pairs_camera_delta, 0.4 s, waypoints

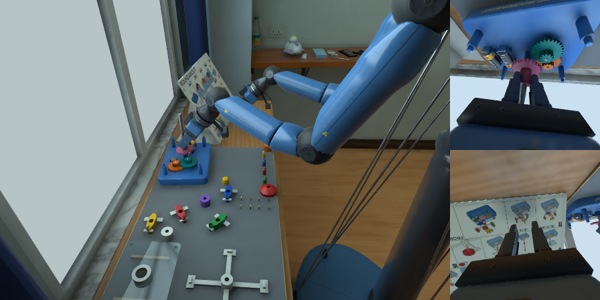R 28 -172 1221, -73 56 40, -3 56 -83, 30. L -142 -27 993, -54 57 62, -34 53 -78, 23. Base. Camera 1502, -4 -83 -55

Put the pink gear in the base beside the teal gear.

R: position x=+0 y=+0 z=+0 rotation rx=+0.2 ry=+0.2 rz=-0.5 | L: position x=+2 y=+19 z=+12 rotation rx=-0.1 ry=-0.3 rz=+0.5 grip=+15 | base forward=+0 left=+0 turn_left=+0.0
